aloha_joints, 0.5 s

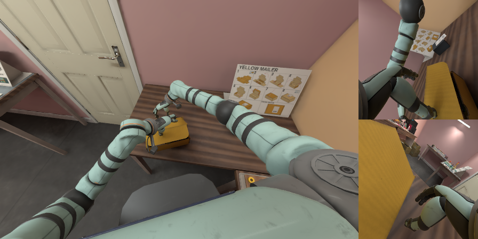R joints 60 18 -54 45 115 -73 -36, 534 -29 872, -15 3 -99, 18 98 0, 45, tips 13 11 104, 18 68 105, 4 68 105. L joints 25 15 -40 120 47 -81 22, 384 -44 979, 26 -18 -95, -47 83 -29, 81, tips 14 6 103, 18 -88 104, 4 -89 105. Torso joints 334. Base. Head -14 52. Camera 89 -16 1454, 56 -15 -82, -24 -97 1
[0.435, 0.269, -0.705, 2.100, 0.823, -1.421, 0.384, 1.00, 0.014, 0.006, 0.103, 0.018, -0.088, 0.104, 0.004, -0.089, 0.105, 1.055, 0.322, -0.936, 0.779, 2.003, -1.277, -0.632, 0.56, 0.013, 0.011, 0.104, 0.018, 0.068, 0.105, 0.004, 0.068, 0.105, 0.334, 0.000, 0.000, 0.000, -0.244, 0.908]

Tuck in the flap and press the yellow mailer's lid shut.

[0.435, 0.270, -0.704, 2.096, 0.823, -1.414, 0.378, 1.00, 0.013, 0.005, 0.103, 0.018, -0.090, 0.104, 0.004, -0.089, 0.105, 1.038, 0.298, -0.939, 0.768, 1.969, -1.235, -0.655, 0.56, 0.013, 0.011, 0.104, 0.018, 0.068, 0.105, 0.004, 0.068, 0.105, 0.334, 0.000, 0.000, 0.000, -0.243, 0.908]
